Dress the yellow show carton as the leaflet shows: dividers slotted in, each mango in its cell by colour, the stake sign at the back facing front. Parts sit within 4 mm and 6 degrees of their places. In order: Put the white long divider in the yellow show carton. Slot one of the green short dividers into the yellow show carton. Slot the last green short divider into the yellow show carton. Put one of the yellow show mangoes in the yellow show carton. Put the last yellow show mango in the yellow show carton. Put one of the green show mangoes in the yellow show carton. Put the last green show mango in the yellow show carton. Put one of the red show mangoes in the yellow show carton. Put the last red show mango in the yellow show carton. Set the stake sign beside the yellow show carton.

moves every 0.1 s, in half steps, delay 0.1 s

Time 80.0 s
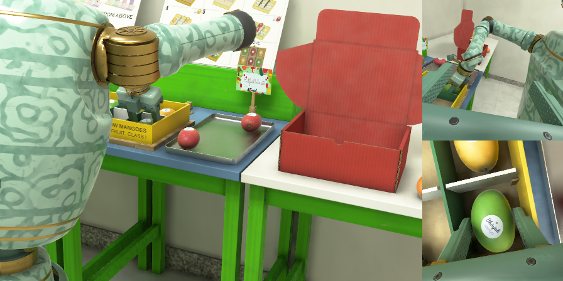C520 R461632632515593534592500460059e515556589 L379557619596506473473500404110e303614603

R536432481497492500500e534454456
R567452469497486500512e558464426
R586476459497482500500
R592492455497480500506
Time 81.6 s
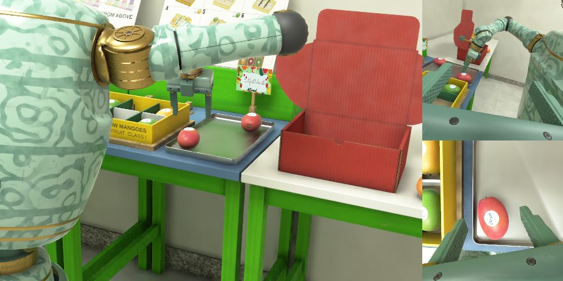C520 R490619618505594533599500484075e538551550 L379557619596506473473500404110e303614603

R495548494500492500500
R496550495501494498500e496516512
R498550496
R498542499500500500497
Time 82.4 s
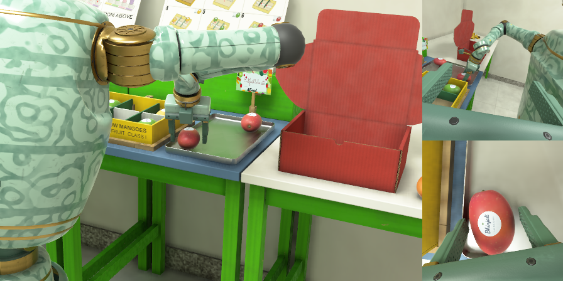C520 R489636617504594533599500490072e538558554 L379557619596506473473500404110e303614603

hold
R501502498500500500477
hold
hold
hold
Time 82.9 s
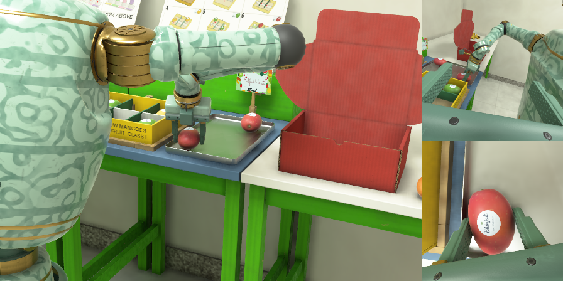C520 R489636616503594533599500490056e538559553 L379557619596506473473500404110e302614603

hold
hold
R500484500500500500495
R500462500
R497436500
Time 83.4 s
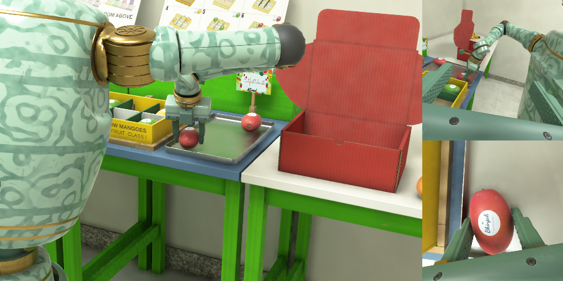C520 R489635616503594533599500490053e538558553 L379557619596506473473500404110e302614603

R492420501
R468422514500504500500e485454528
R439436527500510500500
R418464539498514499500
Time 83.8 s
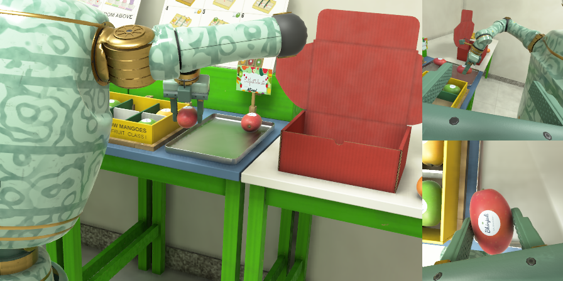C520 R487620618504594533599500488053e537551554 L379557619596506473473500404110e303614603

R407490544500516500500
R401504545502516501500
R401504545502516501500
R403504546502516501500
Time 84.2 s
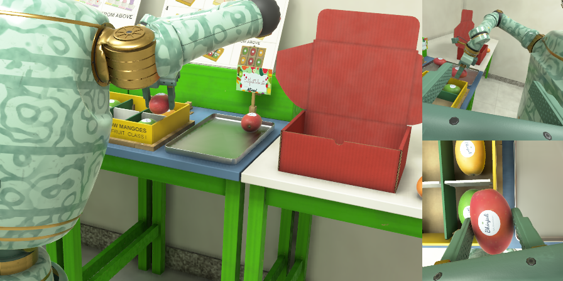C520 R467616627509594532597499477053e524546577 L379557619596506473473500404110e302614603

R404502544502516501500e411498579
R412502540500514503500
R427502533502512501500
R450502525502508501500
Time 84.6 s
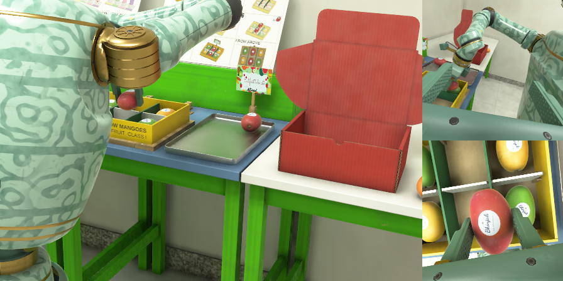C520 R447617637512594531594499465053e505546595 L379557619596506473473500404110e303614603

R469500515500504500500
R485498507
hold
R501498498502500501500
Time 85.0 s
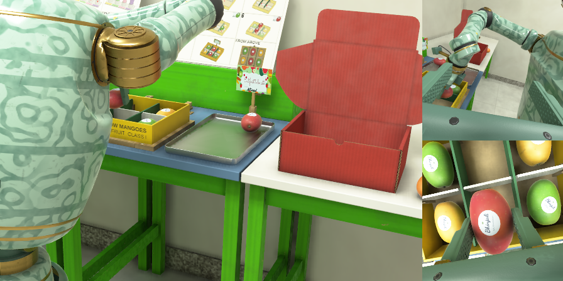C520 R439618641514594530592499461053e496547600 L379557619596506473473500404110e303614603

hold
hold
R501514498
R501532498
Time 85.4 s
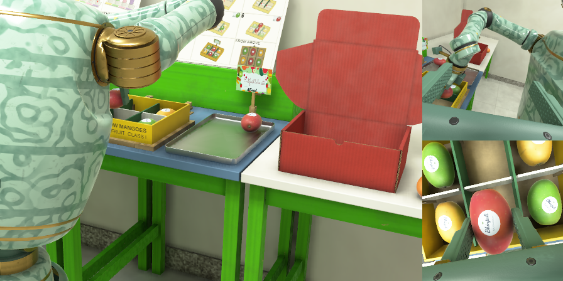C520 R439618641513594531592500461053e497547600 L379557619596506473473500404110e302614603

R501550498
R502560497
R500554497
R500540497
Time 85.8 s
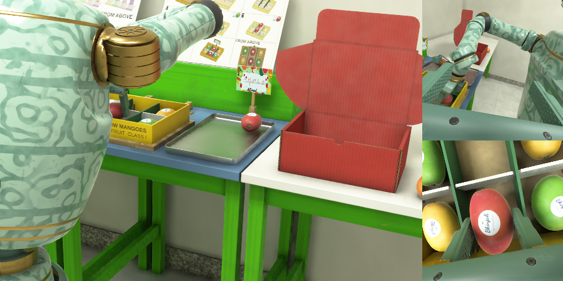C520 R439628641514594531592500461053e496554601 L379557619596506473473500404110e302614603

R501526498
R501518498
hold
R500502500500500500510
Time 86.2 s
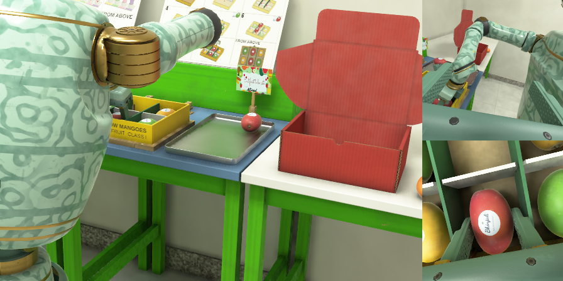C520 R439635641513594531592500461053e496559602 L379557619596506473473500404110e303614603

R500498500500500500506
hold
hold
hold
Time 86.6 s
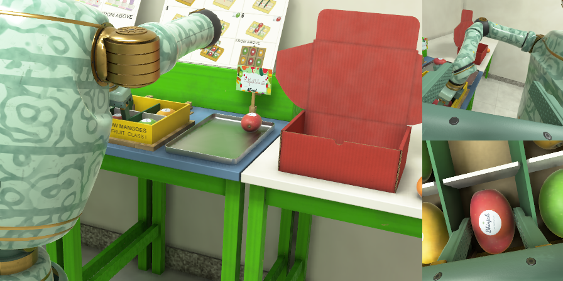C520 R439636641513594531592500461059e496559602 L379557619596506473473500404110e302614603

hold
R500484497
R500464497
R501438498
R509422501500500500503
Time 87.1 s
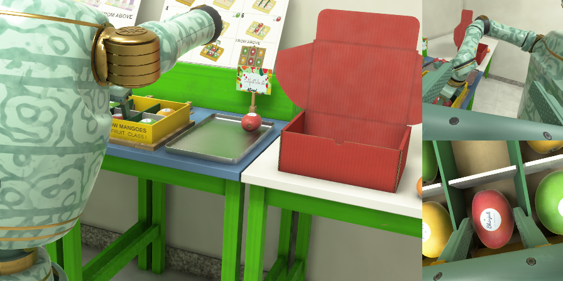C520 R439630641513594531592500461059e496556601 L379557619596506473473500404110e303614603

R540432506
R575452512500498497505
R597476516501496496500
R606492517504496495500
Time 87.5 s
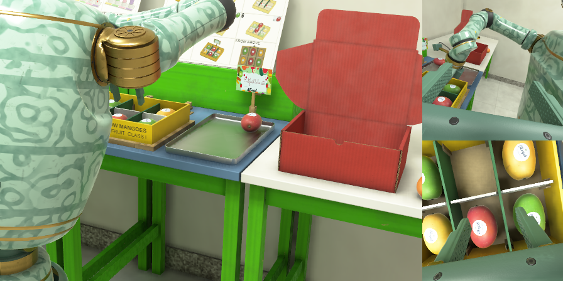C520 R451617643514594531592499462064e504548596 L379557619596506473473500404110e303614603

R609500517504496495500
R609500517502496494505e557496448
R609498517502496494500e548496451
R608498518504496495503e546504449
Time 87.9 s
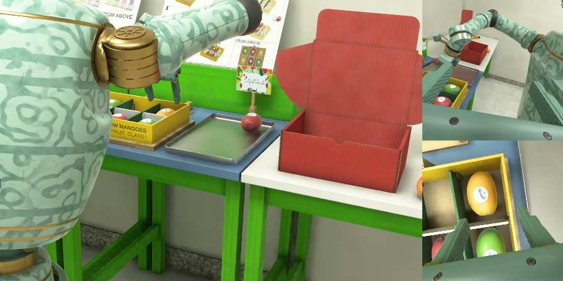C520 R475617647516593533594496465069e518547585 L379557619596506473473500404110e303614603

R609498517504496495500e543508450
R607500516502496494503e534506456
R606498517504496495500e529508459
R607496516504496495500e526506460
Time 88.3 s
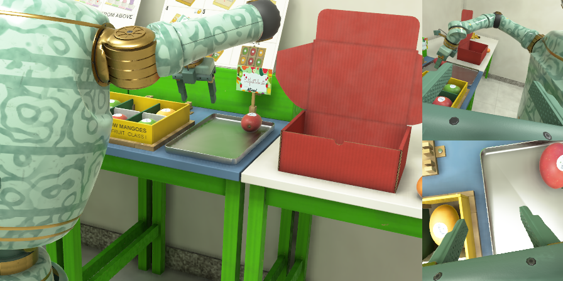C520 R498617651518592535595494469075e527548574 L379557620596506473473500404110e302614603

R609500517502496494500
R606498517504496495504
R594498513504496495500
R579498513
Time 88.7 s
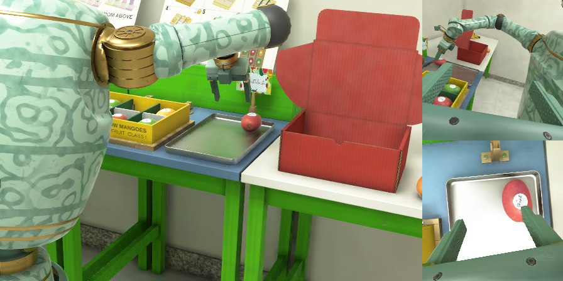C520 R522618654519591538595491472079e532551567 L379557620596506473473500404110e302614603

R557498509502498497500
R535498506
R516498502
hold
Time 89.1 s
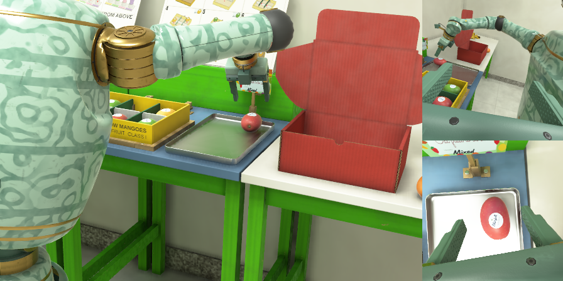C520 R533617656520590539596490473079e533552565 L379557619596506473473500404110e303614603

hold
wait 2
R498516499500500500497
R497532498500500500494
R500546497502502501500
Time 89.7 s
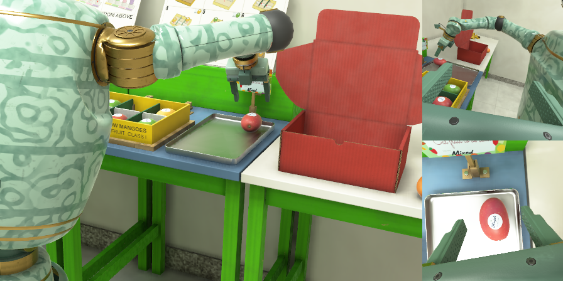C520 R533619656521590539596490473076e533553565 L379557619596506473473500404110e303614603

R500552497502502504500
R502552497504500508500
R502546497505500511500
R502538497505500511500
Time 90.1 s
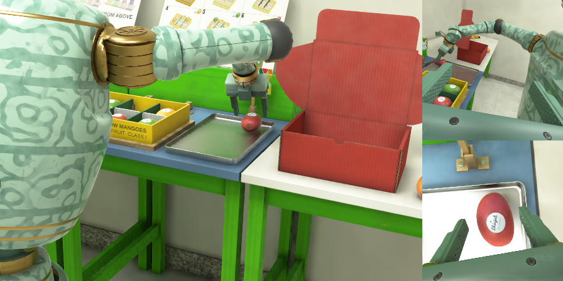C520 R533630656518590540596493472073e533559565 L379557619596506473473500404110e303614603

R502528497504500508500
R501514498
R500504500502500501500
hold
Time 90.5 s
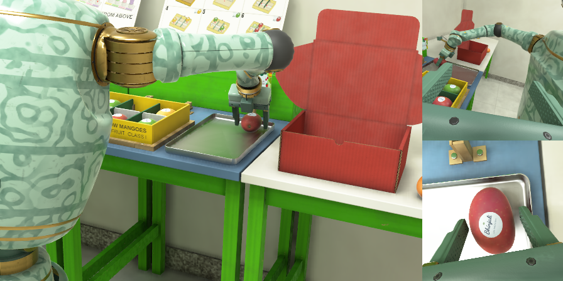C520 R533636655513590542596499472073e534563564 L379557619596506473473500404110e302614603

R501498498500500500476
hold
hold
hold
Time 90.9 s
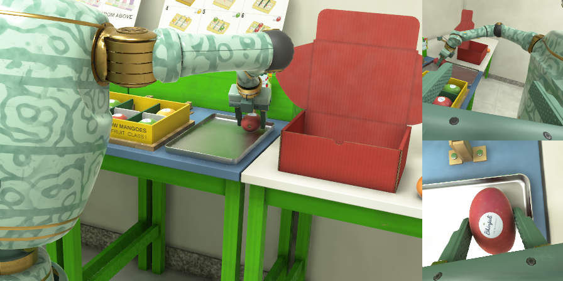C520 R533637655513590542596500472056e534563564 L379557619596506473473500404110e303614603

hold
hold
R497484500500500497495
R496466499497500493500
R493444500495500489500e496464505
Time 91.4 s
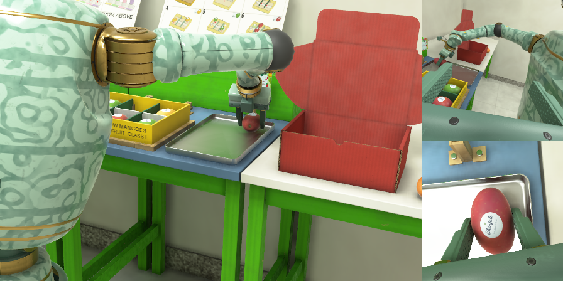C520 R533635655513590542596499472053e534563564 L379557619596506473473500404110e303614603

R490428503495500486500e493454510
R475420504e493454507
R457424506500502497500
R431452510500504500500
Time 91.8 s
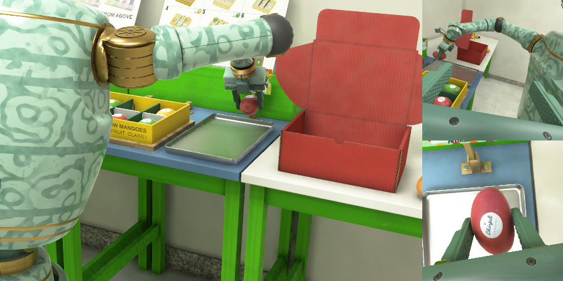C520 R531621656520589540596491472053e533554565 L379557620596506473473500404110e303614603

R407484512500504503500
R399500514502504504500
R397502512502504504500
R399500511502504504500
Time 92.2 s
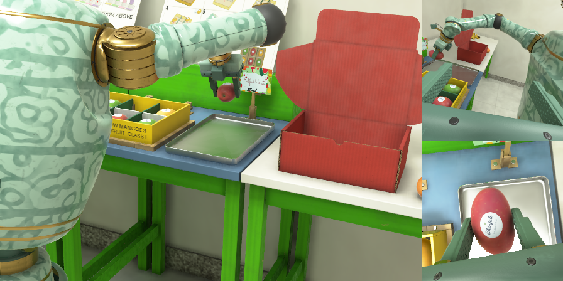C520 R513616659520589540595492469053e529550572 L379557620596506473473500404110e303614603

R399498511502504504500e461488548
R397500512
R397500512500502503500
R399500511501504506500
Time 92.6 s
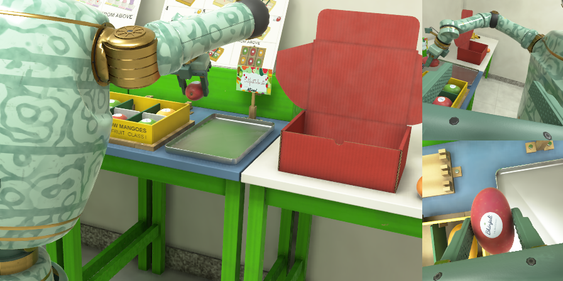C520 R490616662520589540594495466053e520548583 L379557619596506473473500404110e303614603

R400500512501504506500
R400500512502504504500
R401500510502504504500
R413498509502504504500
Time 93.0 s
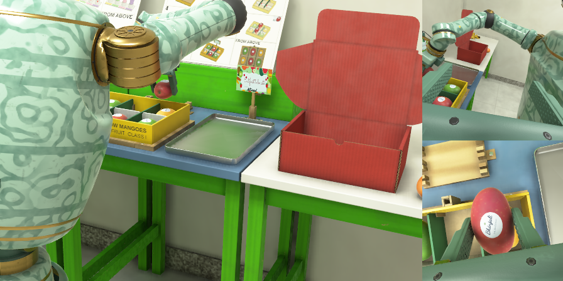C520 R468617665518590541593498463053e508549593 L379557619596506473473500404110e303614603

R428500507
R449500505502502501500
R468498504
R486496499502500501500
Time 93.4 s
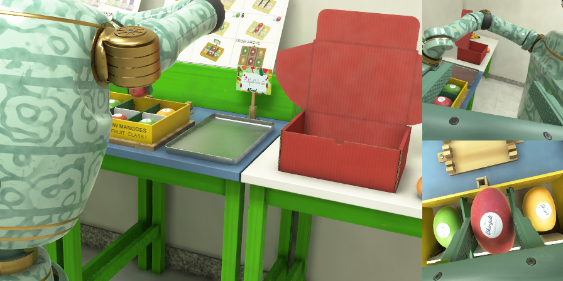C520 R452617667518589541592500461053e497550600 L379557619596506473473500404110e303614603

R497498498
hold
hold
R501508498
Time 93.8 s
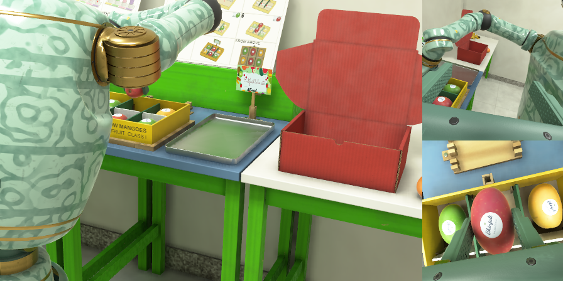C520 R450617667517589541592500461053e496550601 L379557619596506473473500404110e303614603

R503522500
R504538501500502500500
R503550500
R501552498
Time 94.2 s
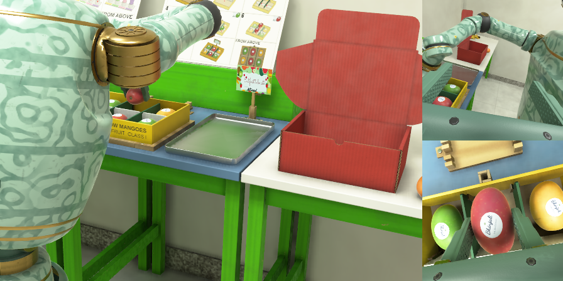C520 R451623667518589541592500460053e496553601 L379557619596506473473500404110e303614603

R501548498500500500500
R500536500
R498526499
R500518497
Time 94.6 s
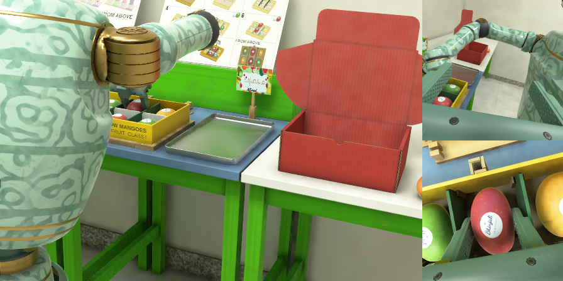C520 R451633667518590541592500460053e495560602 L379557619596506473473500404110e302614603

R501512498
hold
R500500500500500500510
R498498499500500500506
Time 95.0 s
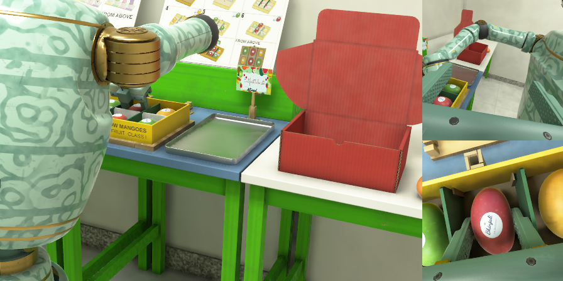C520 R451636667518590541592500460053e494562602 L379557619596506473473500404110e302614603

hold
hold
hold
hold
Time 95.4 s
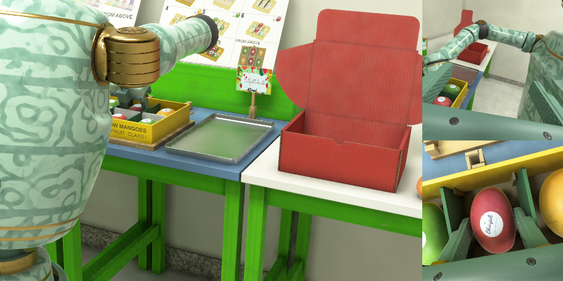C520 R451636667517590541592500460059e494562602 L379557619596506473473500404110e303614603

R501484498
R501468498
R501446498
R506432499500500500497
R528432503501500498500
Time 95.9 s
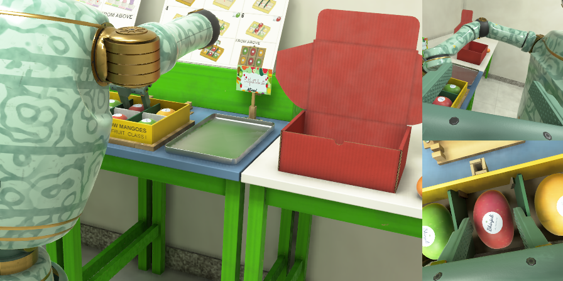C520 R451629667518590541592500460059e495558602 L379557619596506473473500404110e303614603

R557442506505502496496e538460475
R582466510508502496500e549476469
R596490510511500495496e558494463
R602500512511500495500
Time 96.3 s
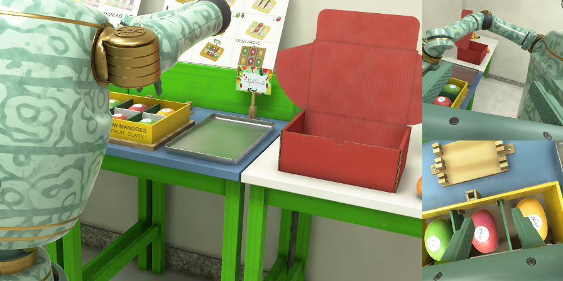C520 R462617668520588544591500459054e503550597 L379557619596506473473500404110e303614603

R602500512511502495497
R601500511509502494500
R601500511509500494497
R601500511511500495500
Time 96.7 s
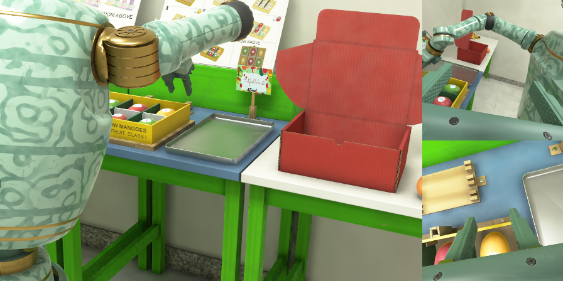C520 R485618671523583550591500459047e515552589 L379557619596506473473500404110e303614603

R601500511511502495497
R601500511511502495500
R601498511512502494497e529510467
R601498511512500494500e525508469
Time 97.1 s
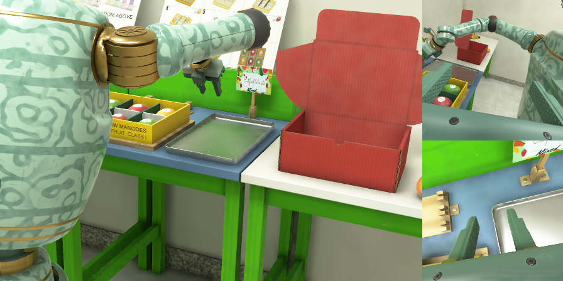C520 R507618674526579556591500458041e523555580 L379557619596506473473500404110e303614603

R596498510511500495500
R586500508508502496500
R571500507508502496497
R548498505507500497500
